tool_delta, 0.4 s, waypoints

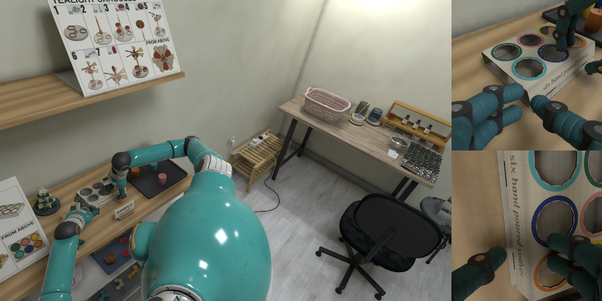R -321 970 875, -23 95 20, -75 -30 59, 37, tips 0 -28 145, 12 27 147, -12 27 147. L -388 951 758, -11 51 85, 99 0 13, 6, tips 0 12 145, 12 -11 147, -12 -11 147. Base. Camera 1807, 11 60 79, 98 -17 0

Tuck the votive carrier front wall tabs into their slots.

R501499506486500500499t500500500i500499500m500499500 L500500500500500500501t500500500i500500501m500499500 B500500500
